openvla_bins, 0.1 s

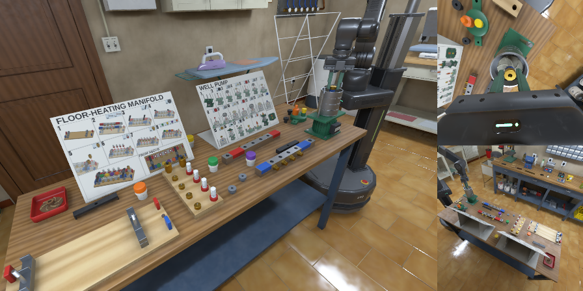R 514 -267 930, 4 85 52, 94 15 -32, 26. Base. Camera 1297, -4 -85 -52

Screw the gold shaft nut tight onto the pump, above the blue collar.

128 128 128 128 128 128 90 128 128 128
